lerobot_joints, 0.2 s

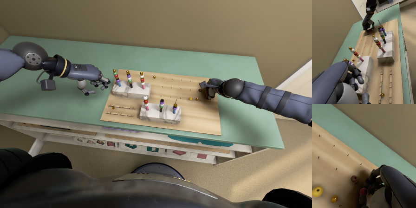R joints 64 49 -93 102 31 -53 76, 554 -195 15, 0 7 -100, 100 1 0, 4, tips 18 33 105, 19 60 107, 6 44 70, -10 40 62, -21 39 56. L joints 109 86 -122 124 102 -45 -24, 399 279 161, -5 -4 -100, -58 81 0, 11, tips 18 -29 106, 18 -65 108, 6 -43 74, -10 -41 66, -22 -39 60. Torso joints 715. Base. Head 8 60. Camera 117 9 610, 50 7 -86, 14 -99 0
{"right_j1.pos": 64.1, "right_j2.pos": 49.0, "right_j3.pos": -93.4, "right_j4.pos": 102.4, "right_j5.pos": 31.3, "right_j6.pos": -52.7, "right_j7.pos": 75.7, "right_grip.pos": 4, "right_thumb_x.pos": 18.0, "right_thumb_y.pos": 32.8, "right_thumb_z.pos": 105.3, "right_index_x.pos": 18.5, "right_index_y.pos": 59.6, "right_index_z.pos": 107.4, "right_middle_x.pos": 6.2, "right_middle_y.pos": 43.7, "right_middle_z.pos": 70.3, "right_ring_x.pos": -9.7, "right_ring_y.pos": 40.4, "right_ring_z.pos": 62.3, "right_little_x.pos": -20.6, "right_little_y.pos": 39.0, "right_little_z.pos": 56.2, "left_j1.pos": 109.4, "left_j2.pos": 86.1, "left_j3.pos": -122.3, "left_j4.pos": 124.2, "left_j5.pos": 102.0, "left_j6.pos": -44.7, "left_j7.pos": -24.0, "left_grip.pos": 11, "left_thumb_x.pos": 17.8, "left_thumb_y.pos": -28.5, "left_thumb_z.pos": 106.1, "left_index_x.pos": 17.6, "left_index_y.pos": -65.0, "left_index_z.pos": 107.7, "left_middle_x.pos": 6.2, "left_middle_y.pos": -43.3, "left_middle_z.pos": 73.8, "left_ring_x.pos": -10.1, "left_ring_y.pos": -40.6, "left_ring_z.pos": 65.6, "left_little_x.pos": -21.7, "left_little_y.pos": -39.1, "left_little_z.pos": 59.5, "t1.pos": 714.9, "forward.pos": 0.0, "left.pos": 0.0, "turn_left.pos": 0.0, "pan.pos": 8.2, "tilt.pos": 59.8}

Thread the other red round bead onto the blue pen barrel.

{"right_j1.pos": 65.6, "right_j2.pos": 49.9, "right_j3.pos": -93.2, "right_j4.pos": 105.4, "right_j5.pos": 33.1, "right_j6.pos": -53.7, "right_j7.pos": 73.5, "right_grip.pos": 0, "right_thumb_x.pos": 18.0, "right_thumb_y.pos": 36.8, "right_thumb_z.pos": 103.5, "right_index_x.pos": 19.2, "right_index_y.pos": 52.4, "right_index_z.pos": 105.3, "right_middle_x.pos": 6.2, "right_middle_y.pos": 43.7, "right_middle_z.pos": 67.3, "right_ring_x.pos": -9.8, "right_ring_y.pos": 40.4, "right_ring_z.pos": 60.0, "right_little_x.pos": -20.6, "right_little_y.pos": 39.0, "right_little_z.pos": 54.2, "left_j1.pos": 109.4, "left_j2.pos": 86.1, "left_j3.pos": -122.3, "left_j4.pos": 124.2, "left_j5.pos": 102.0, "left_j6.pos": -44.7, "left_j7.pos": -24.0, "left_grip.pos": 11, "left_thumb_x.pos": 17.5, "left_thumb_y.pos": -28.6, "left_thumb_z.pos": 106.7, "left_index_x.pos": 17.4, "left_index_y.pos": -64.6, "left_index_z.pos": 107.6, "left_middle_x.pos": 6.2, "left_middle_y.pos": -43.4, "left_middle_z.pos": 73.5, "left_ring_x.pos": -10.2, "left_ring_y.pos": -40.5, "left_ring_z.pos": 65.4, "left_little_x.pos": -21.3, "left_little_y.pos": -38.8, "left_little_z.pos": 59.2, "t1.pos": 714.9, "forward.pos": 0.0, "left.pos": 0.0, "turn_left.pos": 0.0, "pan.pos": 8.2, "tilt.pos": 59.8}
